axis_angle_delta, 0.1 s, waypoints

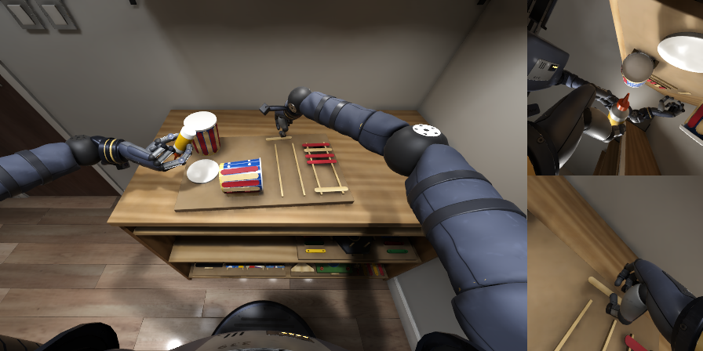R 750 -50 57, 2 1 -100, 97 25 3, 7, tips 18 31 107, 18 63 108, 6 43 75, -10 40 66, -21 39 60. L 522 226 193, 64 -75 15, 67 64 38, 29, tips 15 -23 125, 24 -67 125, 6 -69 126, -10 -43 55, -22 -42 50. Base. Head 1 50. Camera 127 2 534, 64 1 -77, 2 -100 0

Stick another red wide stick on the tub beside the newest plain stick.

right position: 1.1 0.0 -2.9; rotation: -0.30 -0.75 -0.59 0.3; gripper: 0.7; thumb: 0.0 0.0 0.0; index: -0.1 0.0 -0.1; middle: 0.0 0.0 -0.1; ring: 0.0 0.0 0.0; little: 0.0 -0.1 -0.1
left position: -0.1 0.0 0.0; rotation: -0.49 -0.49 -0.72 0.1; gripper: 1.5; thumb: 0.0 -1.0 -0.2; index: -0.1 0.5 -0.1; middle: 0.0 0.5 -0.1; ring: 0.0 0.0 0.0; little: 0.0 0.0 0.0
base: 0.0 0.0 0.0
head: -0.1 0.0
